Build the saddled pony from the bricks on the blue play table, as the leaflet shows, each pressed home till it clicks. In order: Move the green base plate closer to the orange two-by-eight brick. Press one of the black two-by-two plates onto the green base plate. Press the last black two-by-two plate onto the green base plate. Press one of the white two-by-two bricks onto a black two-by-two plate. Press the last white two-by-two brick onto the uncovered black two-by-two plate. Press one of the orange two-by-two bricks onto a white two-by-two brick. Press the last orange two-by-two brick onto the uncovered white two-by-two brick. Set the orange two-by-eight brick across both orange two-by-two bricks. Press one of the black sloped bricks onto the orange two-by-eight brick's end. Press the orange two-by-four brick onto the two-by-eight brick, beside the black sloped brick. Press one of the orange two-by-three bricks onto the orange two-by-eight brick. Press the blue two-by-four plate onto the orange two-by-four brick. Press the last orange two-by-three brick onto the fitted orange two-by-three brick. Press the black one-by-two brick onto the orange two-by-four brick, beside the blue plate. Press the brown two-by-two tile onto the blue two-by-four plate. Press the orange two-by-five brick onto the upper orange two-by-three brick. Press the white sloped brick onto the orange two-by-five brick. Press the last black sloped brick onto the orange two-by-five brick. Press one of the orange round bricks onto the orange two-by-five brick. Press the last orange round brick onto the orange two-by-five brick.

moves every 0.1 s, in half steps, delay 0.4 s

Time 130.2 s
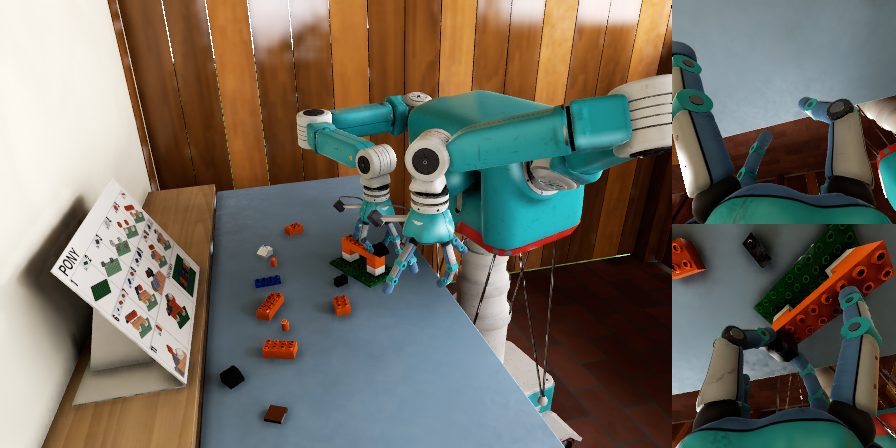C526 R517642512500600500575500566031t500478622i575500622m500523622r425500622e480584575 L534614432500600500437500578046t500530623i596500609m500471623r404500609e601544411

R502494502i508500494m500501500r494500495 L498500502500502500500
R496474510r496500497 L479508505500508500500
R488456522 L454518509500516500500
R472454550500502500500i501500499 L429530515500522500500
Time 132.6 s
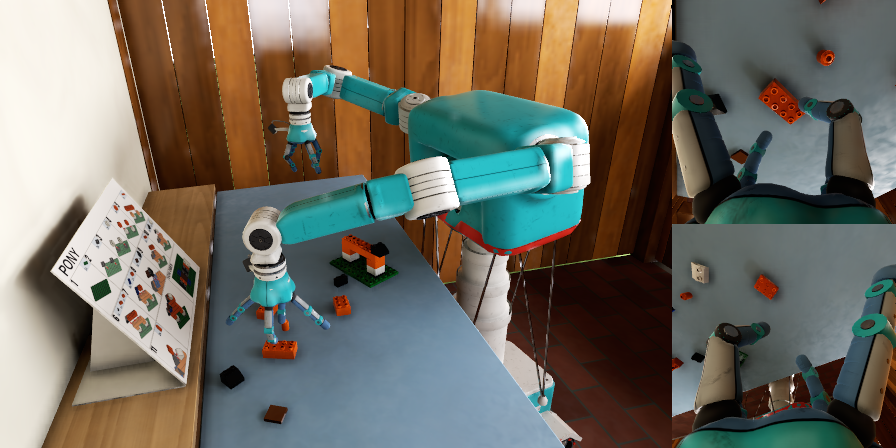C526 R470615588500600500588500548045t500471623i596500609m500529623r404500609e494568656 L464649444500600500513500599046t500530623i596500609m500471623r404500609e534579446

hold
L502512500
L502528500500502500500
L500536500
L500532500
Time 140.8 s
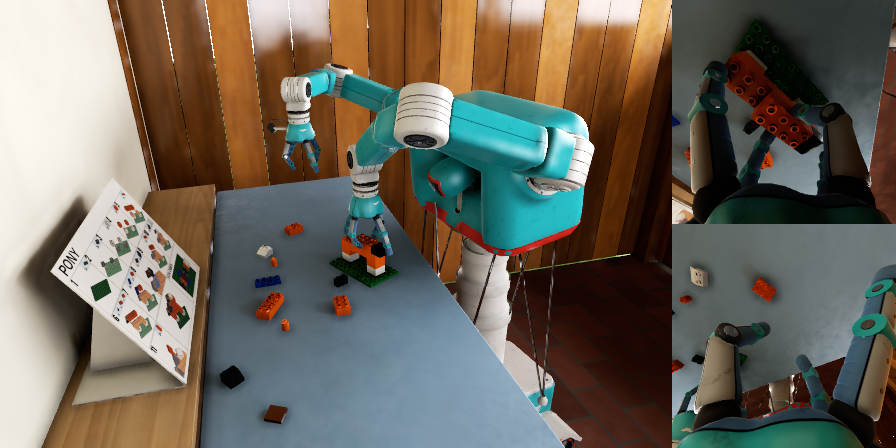C526 R469615589500600500588500547045t500471623i596500609m500529623r404500609e495567657 L511643520500600500578500563030t500521623i577500622m500477623r422500621e535552462

Li508500493r492500494
R500500500500502502500 L502494498i506500496r493500494
R497516495500518502500 L504476490
R491534490500538500500 L508456477
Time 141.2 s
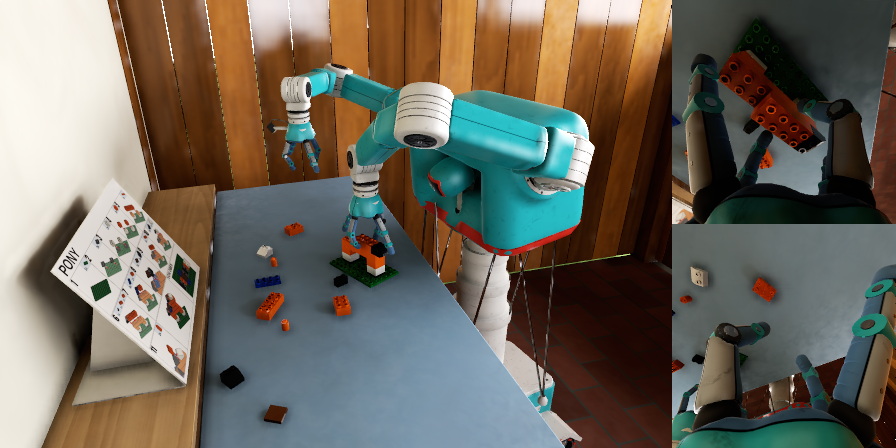C526 R469614589500600500588500547045t500471623i596500609m500529623r404500609e495567657 L511643520500600500578500563043t500528623i585500617m500472623r415500617e535552462

R484550485500558500500 L515452448i501500499r497500497
R481564481500572500500 L522458414r497500497
R479572478500576500500 L527464395e559472410
R479576478500578502500 L529468387e570476408
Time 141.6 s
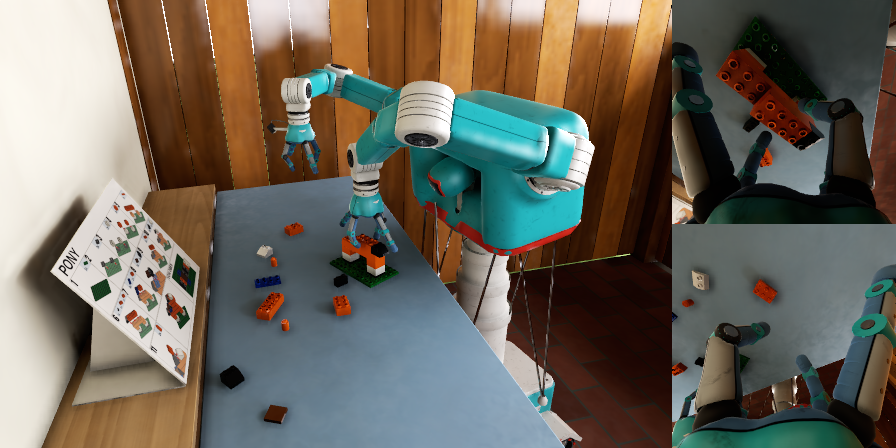C526 R468616589500600500591500542045t500471623i596500609m500529623r404500609e495567657 L511641519500600500578500563046t500529623i595500609m500470623r406500611e536551461

R481568483500580502500 L529470387e576486409
R483560483498580502500 L531470384e584494410
R488548488498578502500 L531470384e590500418
R493538493500574500500 L531470385e595504426
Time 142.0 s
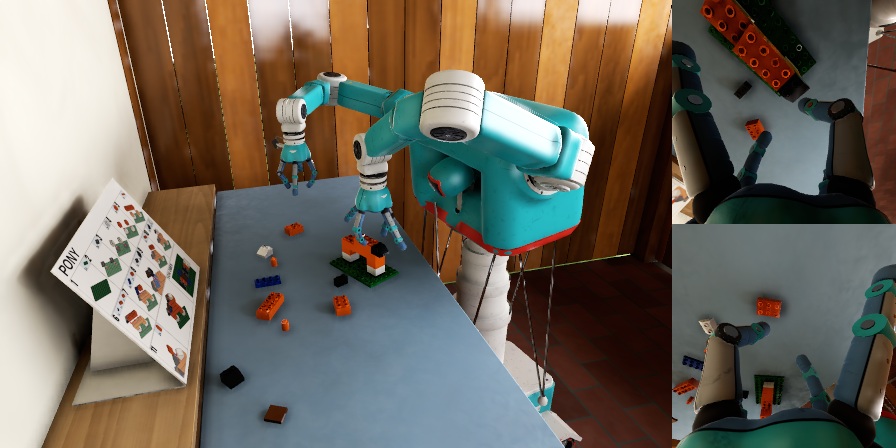C526 R464630585501600500600499493045t500471623i596500609m500529623r404500609e490573653 L516632502500600500577500563046t500529623i596500608m500470623r407500612e546545445

R497526495500552500500 L531468385498500500500e597508437
R498516498500524502500 L529468385e598512445
R500510500500508502500 L528470391e592516456
R502504500500502500500 L527472397e585518465
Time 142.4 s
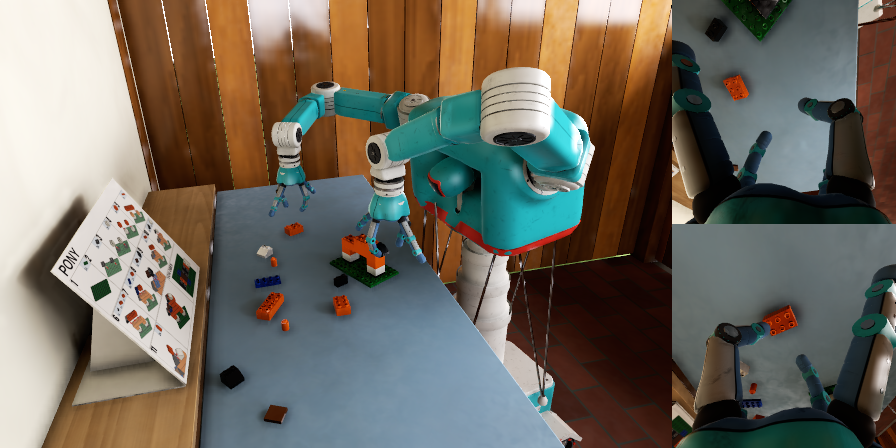C526 R460644581500600500578500437045t500471623i596500609m500529623r404500609e486580648 L522625476500600501578500563046t500529623i596500608m500470623r408500612e565543425

R502500500 L525476411e569516477
L520480426
L515482444
L510486461
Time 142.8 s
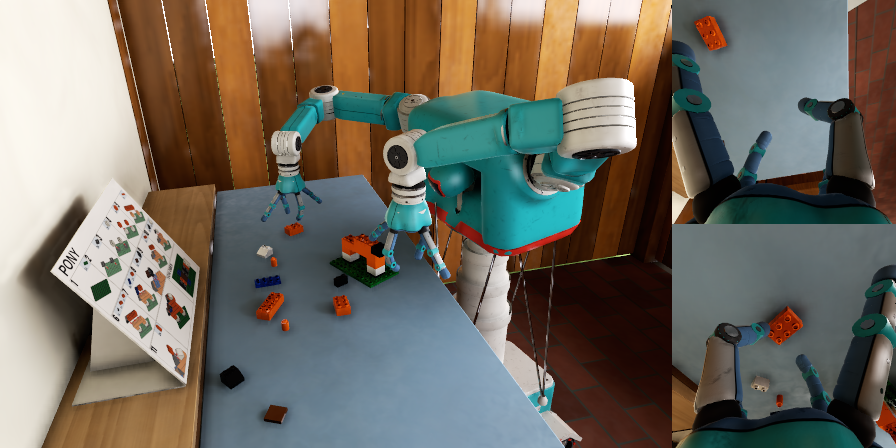C526 R459649580500600500560500420045t500471623i596500609m500529623r404500609e485582647 L529619452500600501578500563046t500529623i596500608m500470623r408500612e586545413

L505492481
L503496494
hold
hold
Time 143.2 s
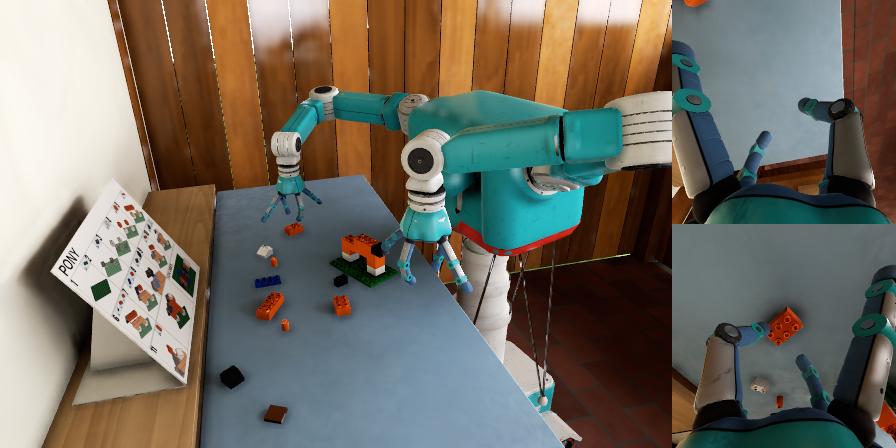C526 R459649580500600500560500420045t500471623i596500609m500529623r404500609e485582647 L533615435500600500578500563046t500529623i596500608m500470623r408500612e599549409

R500514502500502500500
R498530502500504500500
R498534502
R500532500
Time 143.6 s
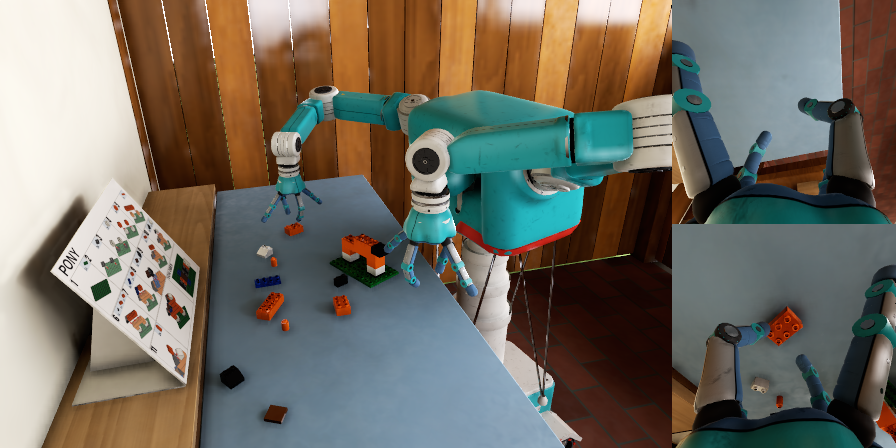C526 R459649580500600500560500420045t500471623i596500609m500529623r404500609e485582647 L534614432500600500578500563046t500529623i596500608m500470623r408500612e601549408

R502526500
R502518500
hold
hold
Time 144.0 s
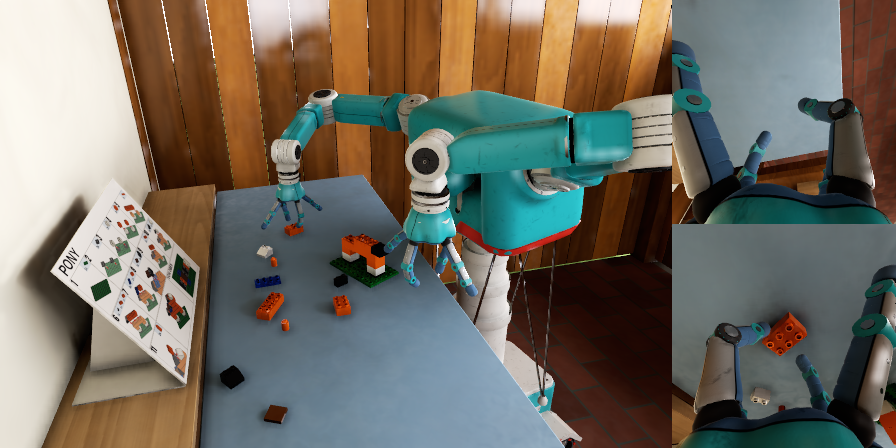C526 R459655581500600500558500419045t500471623i596500609m500529623r404500609e485585647 L534614432500600500578500563046t500529623i596500608m500470623r408500612e601549408

hold
R500498500t500505500m500495500
hold
Rt500505500m500495500
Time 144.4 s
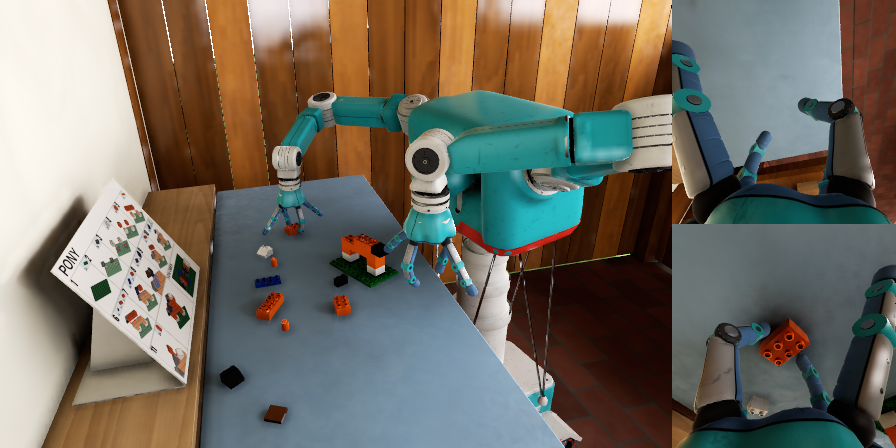C526 R459660581500600500559500419045t500471623i596500609m500529623r404500609e485587646 L534614432500600500578500563046t500529623i596500608m500470623r408500612e601549408

Rt500505500m500495500
Rt500505500m500495500
Rt500505500m500495500
Rt500501500m500497500
Rt500509496i498500501m500487494r501500501
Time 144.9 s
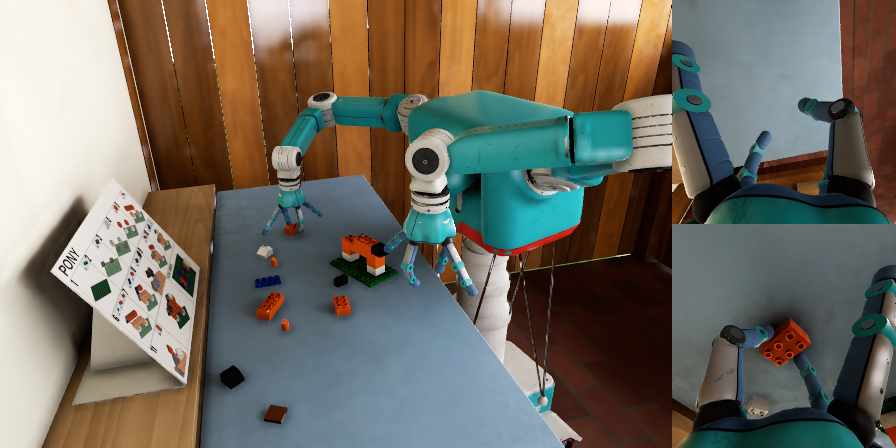C526 R459660580500600500558500419035t500476623i596500609m500525623r404500609e484587646 L534614432500600500578500563046t500529623i596500608m500470623r408500612e601549408

Rt500518490i496500503m500474485r504500503
Rt500524485i495500504m500467477r506500505
Ri495500504m500468479r505500504
Ri495500504r505500504
Ri495500504m500468479r505500504
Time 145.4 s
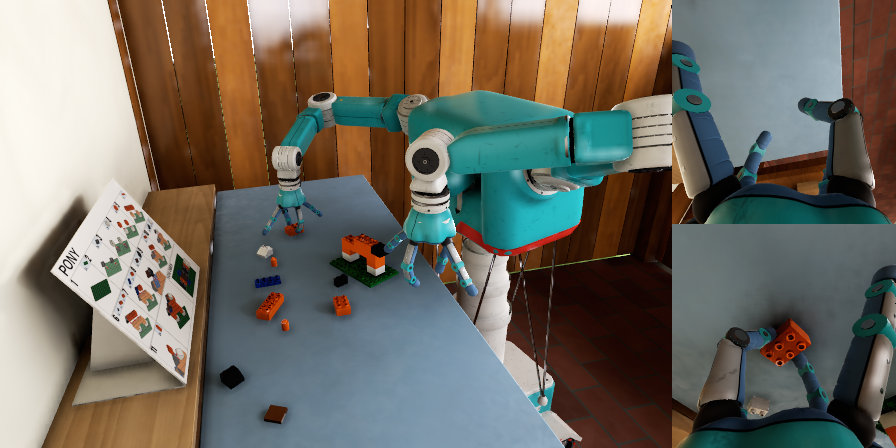C526 R459660580500600500558500419028t500480623i595500609m500521623r404500609e484587646 L534614432500600500578500563046t500529623i596500608m500470623r408500612e601549408

Rt500522487i494500504r506500504
hold
Ri508500493r495500496
Ri510500492r492500494
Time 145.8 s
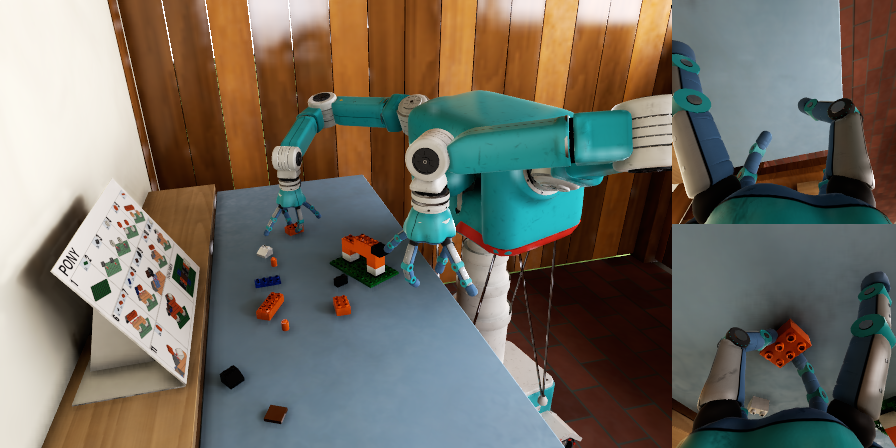C526 R459660581500600500558500419025t500482622i590500614m500520622r410500614e484587646 L534614432500600500578500563046t500529623i596500608m500470623r408500612e601549408

Ri511500491r492500493
Ri507500494r493500493
Rr493500494
hold
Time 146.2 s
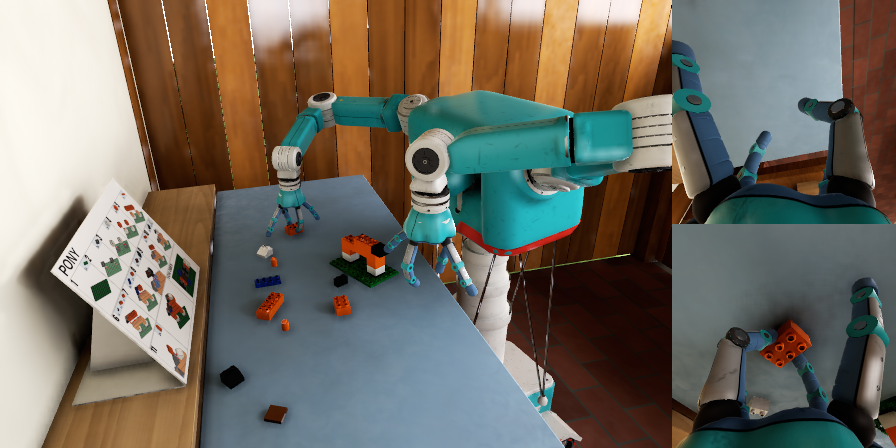C526 R459660581500600500558500419025t500482622i585500617m500520622r415500617e484587646 L534614432500600500578500563046t500529623i596500608m500470623r408500612e601549408

hold
hold
hold
hold
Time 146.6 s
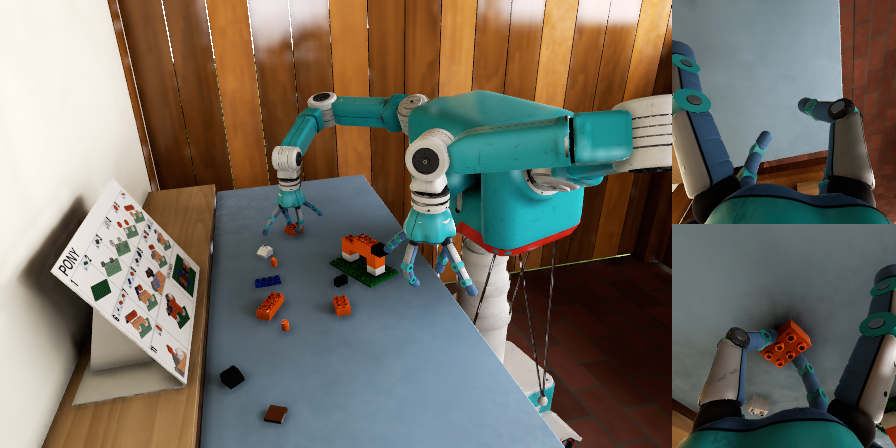C526 R459660580500600500558500419025t500482622i597500607m500520622r405500609e484587646 L534614432500600500578500563046t500529623i596500608m500470623r408500612e601549408

R510480491500492500500
R522462479500480500500
R537454459500460500500
R550452439500442500500e481482465
R561450427500434500500e476482449
R567452424500434500500e475486443
